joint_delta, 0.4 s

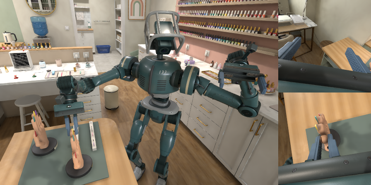R joints 75 26 -47 72 -109 85 -11, 639 -127 203, 38 42 -82, 73 -68 -1, 16. L joints 18 74 46 131 -110 88 30, 377 423 444, 97 11 -23, 10 -99 -2, 110. Torso joints 383. Base. Camera 957 333 652, -79 -40 -46, -47 88 3

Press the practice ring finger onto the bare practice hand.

R477503493499494479492484 L498505493497498494503500 B500500500
